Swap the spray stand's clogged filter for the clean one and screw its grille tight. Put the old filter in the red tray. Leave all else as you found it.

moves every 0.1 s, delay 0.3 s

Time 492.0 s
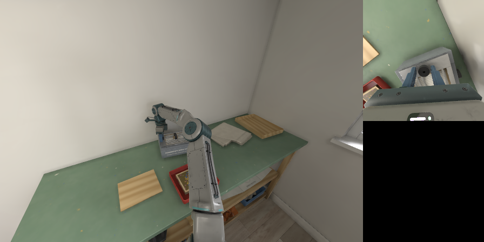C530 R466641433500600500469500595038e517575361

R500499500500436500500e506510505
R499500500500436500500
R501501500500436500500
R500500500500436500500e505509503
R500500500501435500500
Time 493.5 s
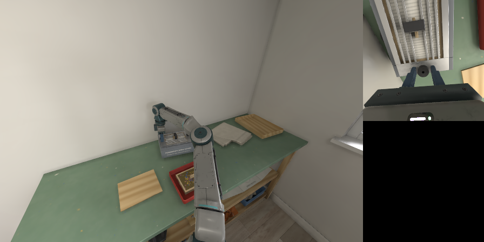C530 R467641433500600500551500414038e523588366

R500500500501436500500e502506502
R500499500500439500500
R500501500500454500500
R500499500500472500479
R500499500500488500500
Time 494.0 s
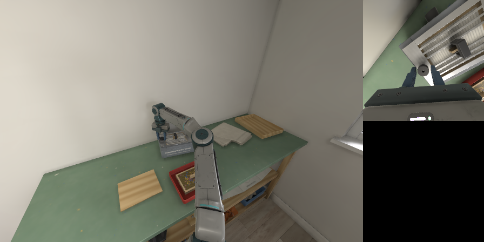C530 R467641433500600500600500496038e524592367

hold
hold
R500500500500504500500e501502500
R500500500500524500500e501501500
R500500500500546500500
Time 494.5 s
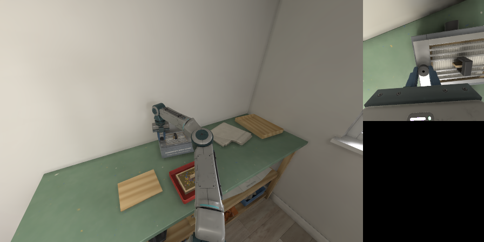C530 R467641433500600500598500522026e524592367

R500500500500558500500e499495499
R500500500500560500500
R500500500500561500500e499495498
R501500500500561500500
R501500500500561500500
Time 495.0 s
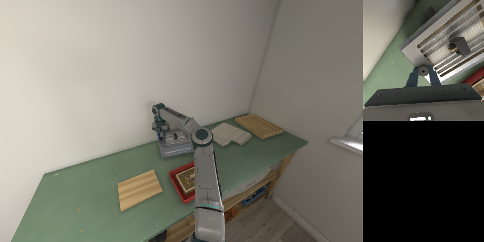C530 R466641433500600500588500452026e524590367

R501500500500561500500e498494499
R501500500499561500500
R501500500499560500500
R501500499500560500500e498493498
R501500499500561500500
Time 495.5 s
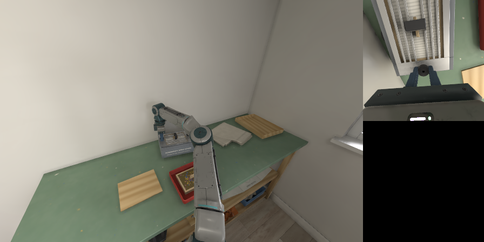C530 R466641433500600500490500400026e523587366

R501500499499561500500
R501500499499561500500e497493498
R501500499499561500500
R500500499499561500500
R500500499499561500500e495493496
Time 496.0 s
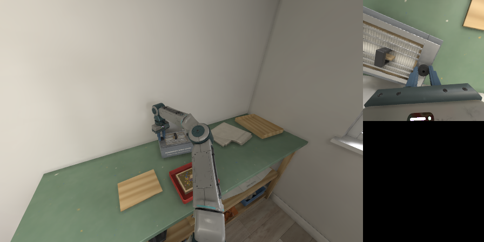C530 R467641433500600500413500450026e521583364

R500500499499560500500
R500500499500560500500e497494497
R500500499500561500500
R500500499500561501500
R500500499500561500500e495492496
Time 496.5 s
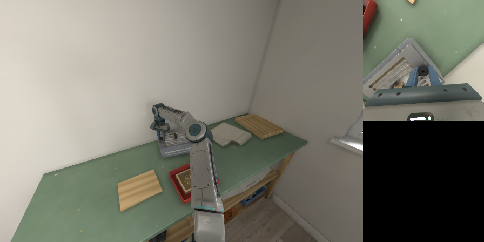C530 R467641433500600500420500560026e519579363

R500500499500561500500
R500500499500561500500
R500500499500560500500e494493496
R500500499500556500500
R500500499500537500500
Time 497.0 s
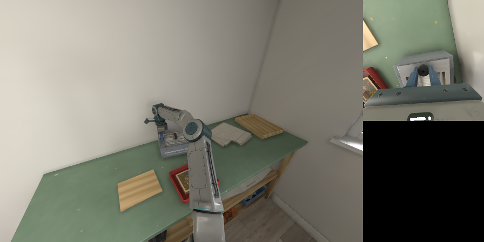C530 R467641433500600500503500600026e516575360

R500500500500516500500
hold
hold
R499500500500500500512
hold
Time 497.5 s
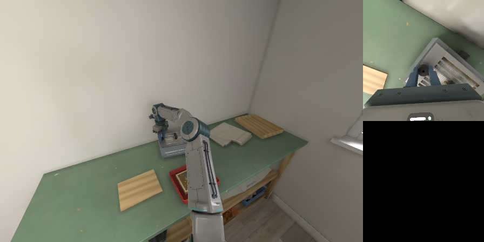C530 R467641433500600500554500584026e514573360

hold
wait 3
R500500500500496500500
R501500500500475500500
R501499500500452500500e508506504
R501499500500438500500
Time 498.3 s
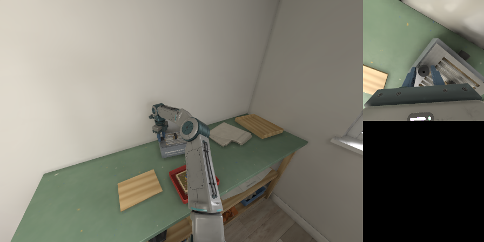C530 R466641433500600500552500585038e514573360

R501500500500436500500
R500501500500436500500e508510504
R500500500500436500500
R501500500500435500500
R500499500500435500500e506509504
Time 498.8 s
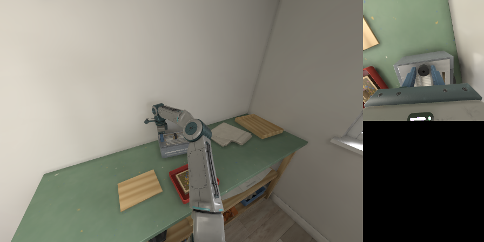C530 R467641433500600500459500591038e517577362

R499500499500436500500
R500500500500436500500
R500500500500436500500e505510504
R500500500500435500500
R500501500500436500500
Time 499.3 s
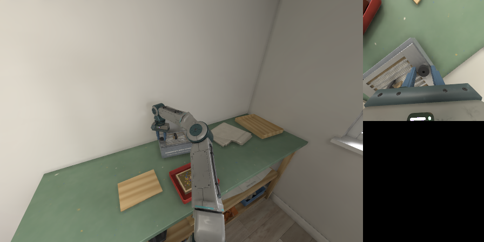C530 R467641433500600500400500502038e520581363

R500500500500436500500e503508503
R500500499500436500500
R501500501500435500500e504510503
R500499500501435500500
R500500499500436500500e503509503
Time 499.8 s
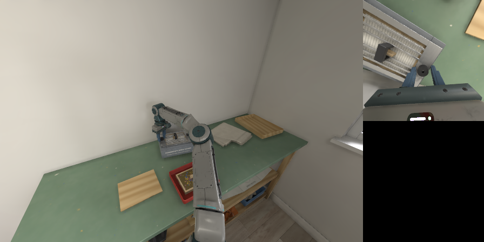C530 R467641433500600500454500411038e522585365

R499500500500436500500
R500501500500436500500
R499500500501435500500e502507502
R500500500501435500500
R500500500500436500500e501508502
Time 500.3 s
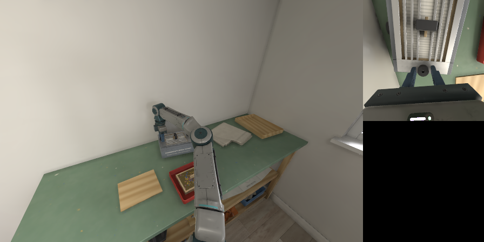C530 R467641433500600499569500428038e523589366

R500500500500439500500
R500500500500454500500
R500500500501472500479
R500500500500488500500
hold
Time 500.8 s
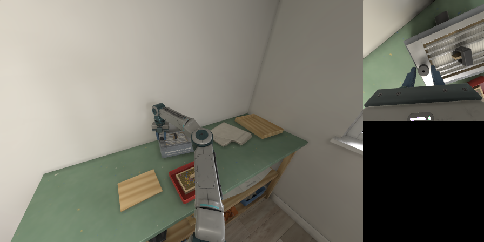C530 R466641433500600500599500515038e524592367

hold
R500499500500504500500e501504501
R500499500500523500500
R500499500500545500500
R500499500500558500500e499494498
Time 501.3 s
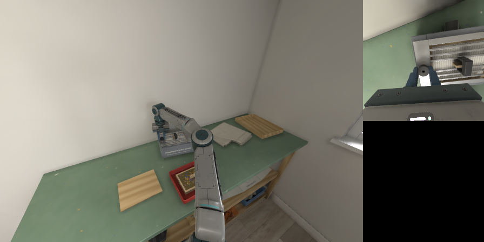C530 R467641433500600500598500520026e524592367

R500499500500561500500
R500499500500561500500
R500499500500561500500e499494498
R500499500500561500500
R500499500500561500500
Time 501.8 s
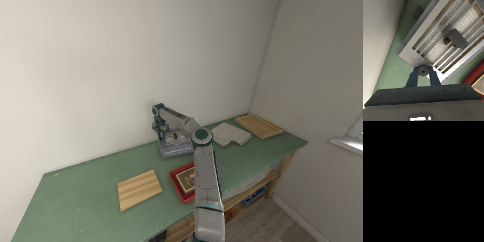C530 R466641433500600500575500434026e523590367

R500499499500561500500e499494498
R501499499500560500500
R501499499500560500500
R501499499500561500500e497493498
R501499499500561500500
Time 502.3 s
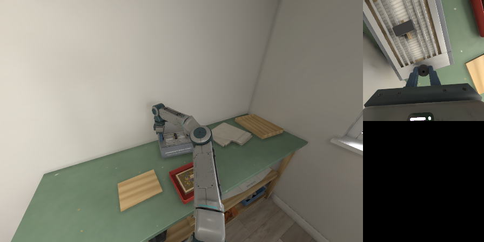C530 R466641433500600500470500405026e523587365

R500499499500561500500
R500499499500561500500e497492497
R500499499500561500500
R500499499500560500500
R500499499499560500500e496492495
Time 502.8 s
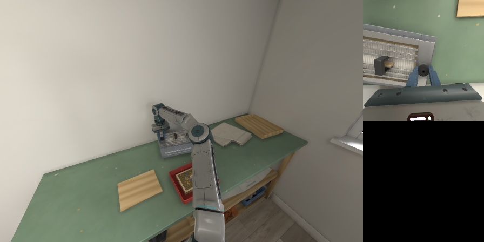C530 R466641433500600500402500480026e521583364

R500499499499561500500
R500499499500561500500e496493497
R500499499500561500500
R500499499500561500500
R500500499500561500500e494492496
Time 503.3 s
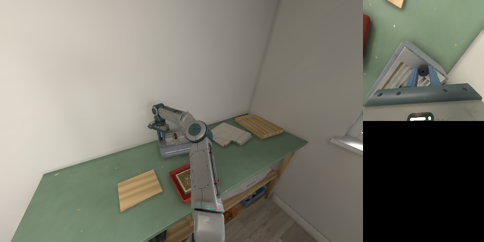C530 R467641433500600500434500575026e519579362

R500500499500561500500
R500500499500560500500
R500500499500557500500e494494496
R499500500500537500500
R499499500500516500500
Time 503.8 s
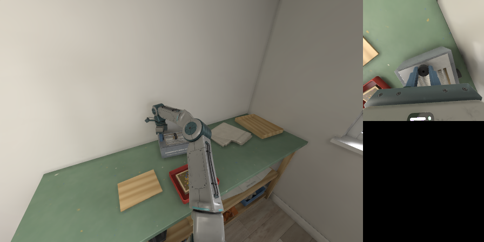C530 R467641433500600500523500597026e515574360

hold
hold
R500499500500499500512
hold
hold
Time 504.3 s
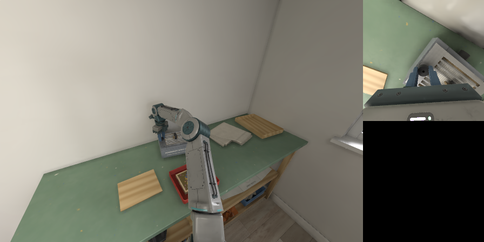C530 R467641433500600500554500584026e514573360

hold
R500501500500496500500
R500500500500475500500
R500500500500452500500
R500500500500439500500e509509505
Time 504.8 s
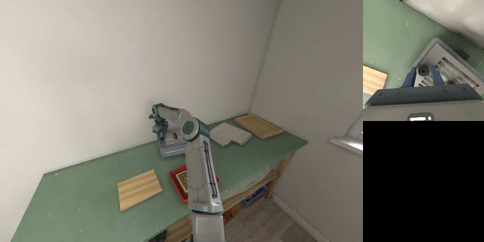C530 R467641433500600500552500585038e514573360

R501500500500436500500
R500500500500435500500
R500500500500435500500e507509505
R500500499500436500500
R501501500500436500500
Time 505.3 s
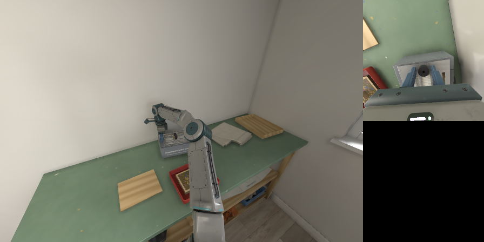C530 R466641433500600500448500586038e518577361

R500500500500436500500e504510505
R499500499500435500500
R500500500500436500500
R500499500500436500500e503509504
R500500500500436500500
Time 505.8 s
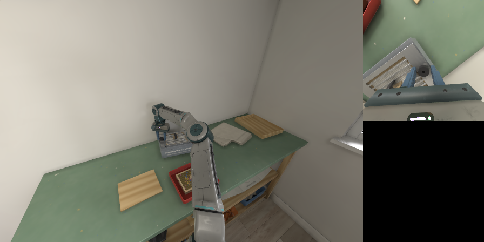C530 R467641433500600500400500491038e521582363

R500501500500435500500e504510504
R501500500501435500500
R500499500501436500500e503509503
R500500500500436500500
R499501500500436499500
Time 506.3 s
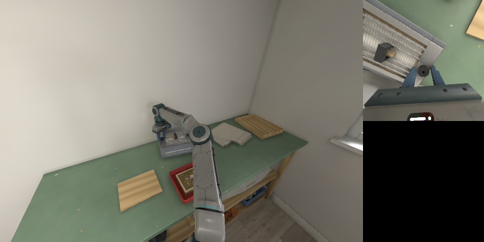C530 R467641433500600500455500411038e523586365

R499500500501435500500e502507503
R500500499501435500500
R501500500500436500500e503509503
R500499500500436500500
R499500500500436500500
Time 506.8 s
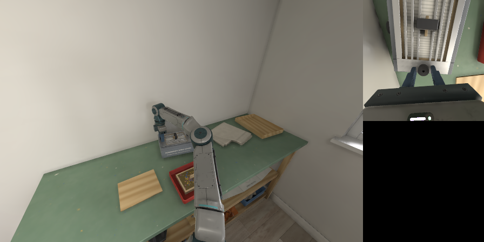C530 R467641433500600500561500421038e524590367

R500500500501438500500e501506502
R500500500501454500500
R500500500500472500479
R500500500500488500500
hold
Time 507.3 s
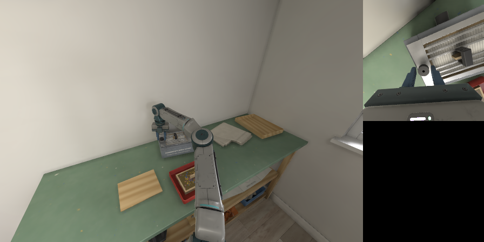C530 R466641433500600500599500511038e524592367

hold
R500500500500504500500
R500500500500524500500
R500500500500545500500e500497499
R500500500500558500500
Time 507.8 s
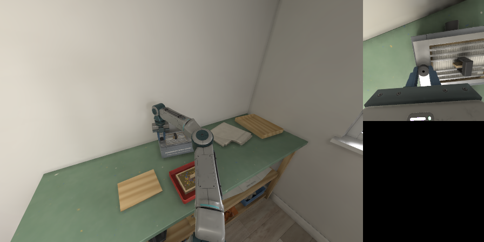C530 R466641433500600500598500518026e524592367

R500500500500560500500e499496499
R500500500500561500500
R500500500500561500500
R500500500500561500500e499494498
R500500500499561500500
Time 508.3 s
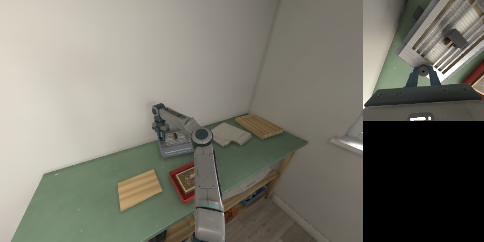C530 R466641433500600500576500435026e524590367

R500500499500561501500
R500500499500561500500e498494498
R500500499499560500500
R500500499499560500500
R500500499499561500500e498493496
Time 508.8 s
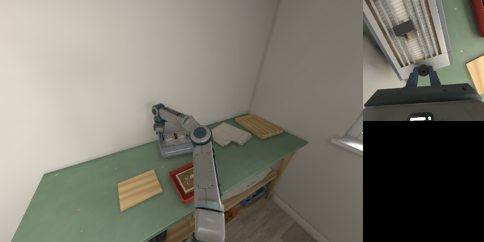C530 R466641433500600500469500405026e523586365

R500500499499561500500
R500500499499561501500e498494498
R500500499500561501500
R500500499500561500500e498494497
R500500499500561501500
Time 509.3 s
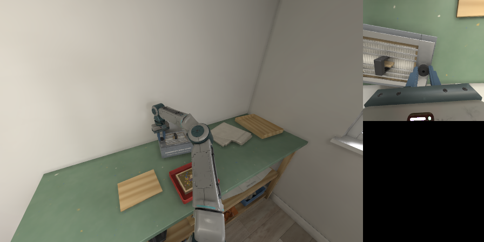C530 R467641433500600500402500480026e521583364

R500500499500560501500
R500500499500560501500e497491496
R500500499500561500500
R500500499500561500500
R500500499500561500500e495493496
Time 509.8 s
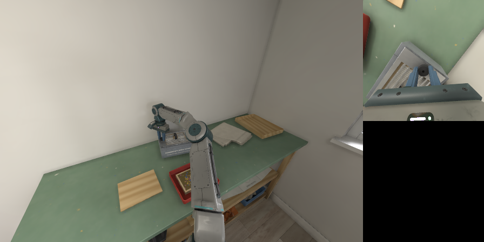C530 R467641433500600500434500575026e519579362

R500500499500561500500
R500500499500561500500
R500500499500557500500e494493497
R499500500500537500500
R500500500500515500500
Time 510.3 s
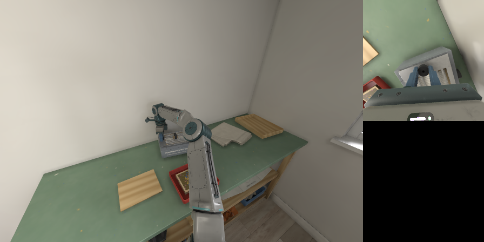C530 R467641433500600500523500597026e515575360

hold
hold
R500500500500500500512
hold
R500500500500496500500
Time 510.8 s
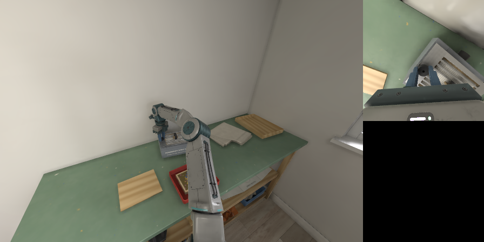C530 R467641433500600500553500584026e515574360

R500500500500477500500
R500499500500455500500
R500499500500443500500e508508505
R500500500500440500500
R500501500500440500500
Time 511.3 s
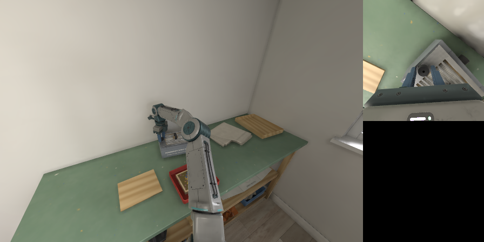C530 R467641433500600500516500599038e515575360

R500500500500440500500e506509504
R500500499500440500500
R500501500500440500500
R500500500500440500500e505509504
R500500500500440500500
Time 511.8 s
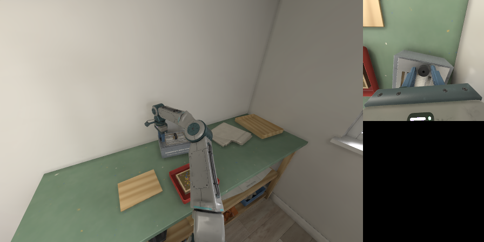C530 R467641433500600500423500563038e519579362

R501500500500440500500
R500500499500440500500e504508504
R499500499500440500500
R500500501500440500500
R500500500500440500500e503509503
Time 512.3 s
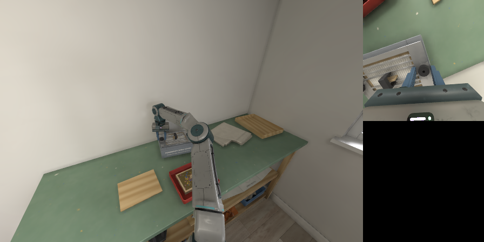C530 R467641433500600500403500475038e521583364

R500500500500441500500
R500500500500441500500
R500500500501440500500e503507503
R500500499501440500500
R500500500500440500500
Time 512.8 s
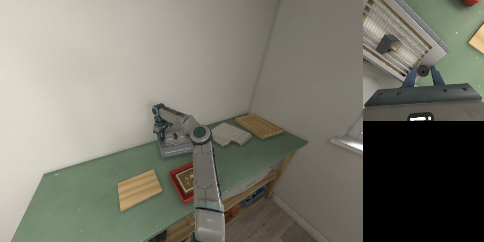C530 R466641433500600500483499401038e522587365

R500500500500440500500e501508502
R499500500500442500500
R500500500501457500500
R500499500501474500479
R500500500500488500500
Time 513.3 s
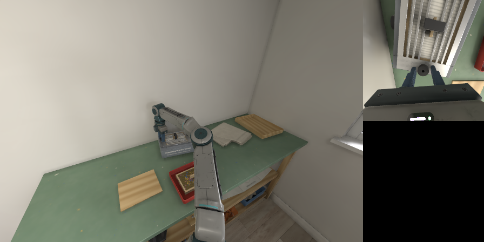C530 R467641433500600499569500428038e524590367

hold
hold
R500500500500504500500
R500500500500523500500e501501500
R500500500500543500500
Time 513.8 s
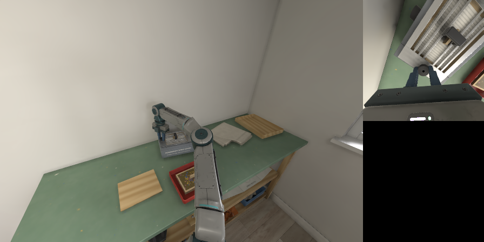C530 R466641433500600500584500446026e524590367

R501500500500555500500
R501500500500557500500e498493499
R501500500499558500500
R501500500499558500500e498495498
R501500499499558500500
